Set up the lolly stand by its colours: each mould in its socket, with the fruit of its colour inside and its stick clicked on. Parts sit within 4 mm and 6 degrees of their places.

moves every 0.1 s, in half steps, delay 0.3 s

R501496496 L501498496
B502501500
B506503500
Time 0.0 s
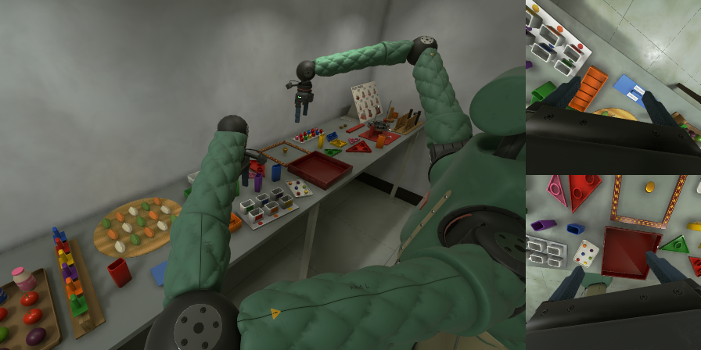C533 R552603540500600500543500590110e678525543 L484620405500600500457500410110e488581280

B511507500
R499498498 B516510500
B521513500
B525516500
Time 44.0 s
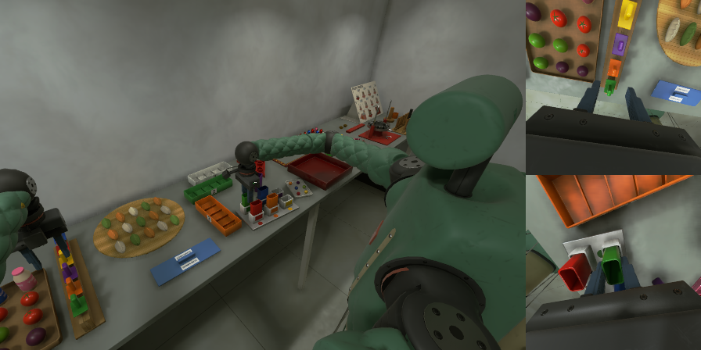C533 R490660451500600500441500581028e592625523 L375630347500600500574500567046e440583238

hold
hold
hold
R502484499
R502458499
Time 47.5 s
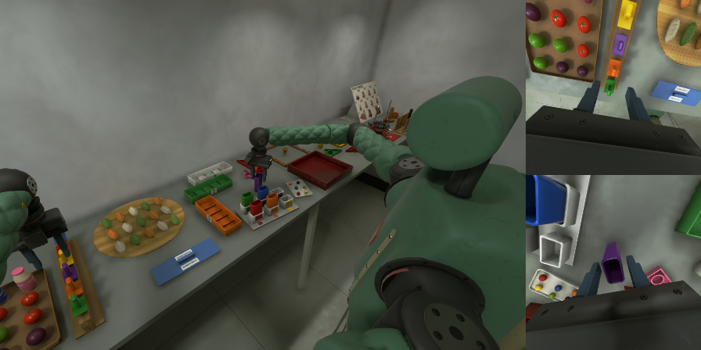C533 R501662492500600500406500534047e623616528 L375630347500600500574500567046e440584238

R500496498500498500476
hold
hold
hold
hold
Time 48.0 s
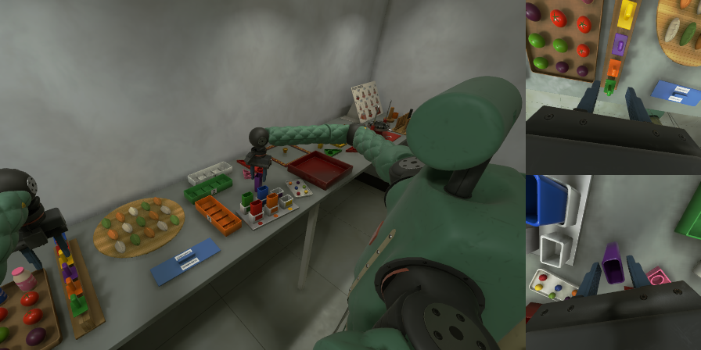C533 R501662492500600500406500533039e622616528 L375630347500600500574500567046e440584238

R502496499500500500494
R502482499500504500500
R505458497500508500500
R518436484500524500500
R541420466500546500500
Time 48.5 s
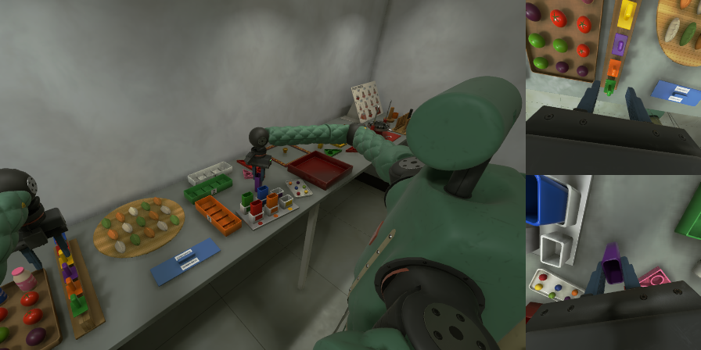C533 R501662492500600500406500533028e622616528 L375630347500600500574500567046e440584238

R561434448500558500500
R581466433500562500500
R581494433500554500500
R564502447498536500500e533490499
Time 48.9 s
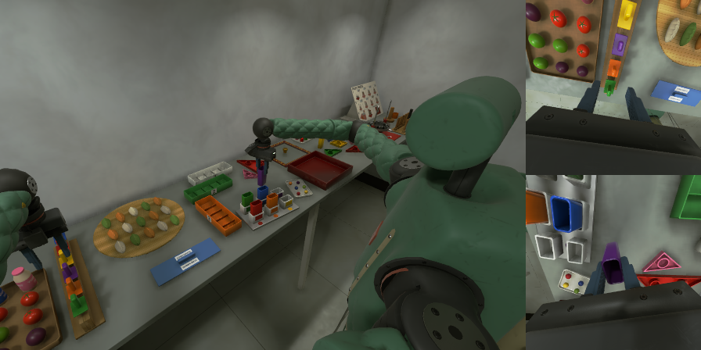C533 R507648487500600500417500555028e625613528 L375630347500600500574500567046e440584238

R539502466498520500500
hold
hold
R500498498
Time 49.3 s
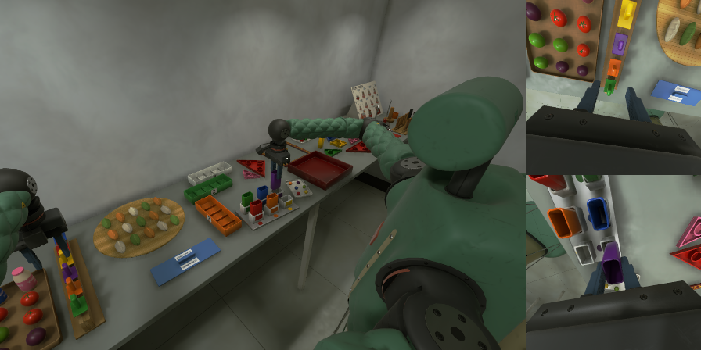C533 R523647474499600500441499581028e636609528 L375630347500600500574500567046e440584238

hold
hold
R503516497
R501536496500502500500
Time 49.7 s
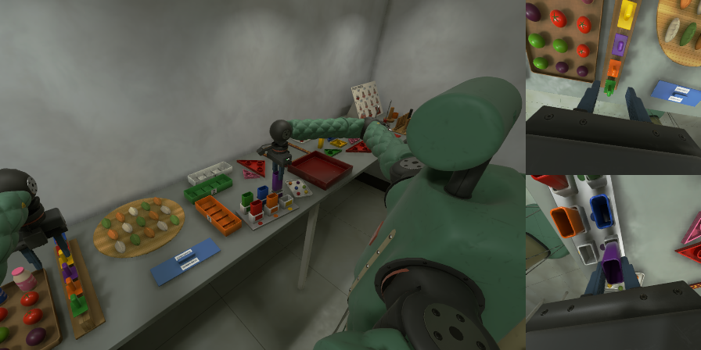C533 R523647474500600500441500581028e636609528 L375630347500600500574500567046e440584239

R500542498
R502542499
R502534499
R500524498
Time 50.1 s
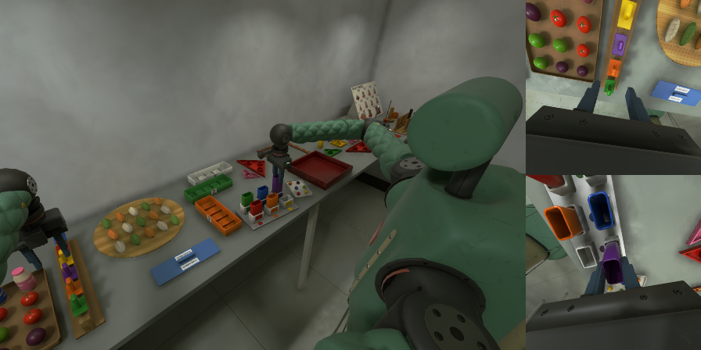C533 R523652474500600500442500581028e636610527 L375630347500600500574500567046e440584239

R500512498
hold
hold
R500498498500500500518
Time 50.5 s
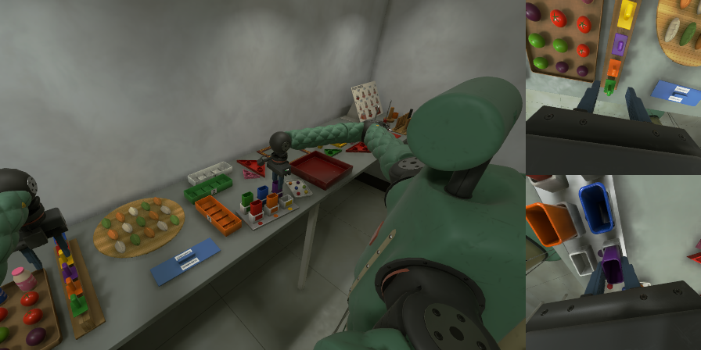C533 R523660474500600500442500581028e637612527 L375630347500600500574500567046e440584238

hold
hold
hold
R502496499
hold
